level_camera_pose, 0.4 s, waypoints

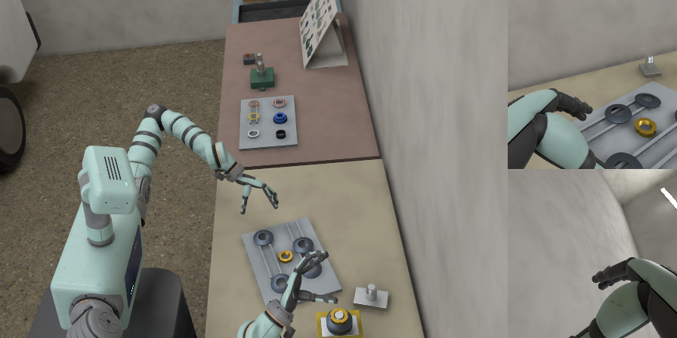R 41 1040 795, 97 -23 -1, -11 -50 86, 81, tips 13 -10 103, 18 89 104, 3 90 105. L -133 1260 1239, 7 82 -57, -99 1 -12, 81, tips 13 10 103, 18 -89 104, 3 -90 105. Base. Camera 1383, -8 66 75, 99 12 0
R510760449597477499489450586081t500500500i500500500m500500500 L467815560507582443401501488081t500500500i500500500m500500500 B500500500

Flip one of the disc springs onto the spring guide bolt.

R516772464574539554529408527081
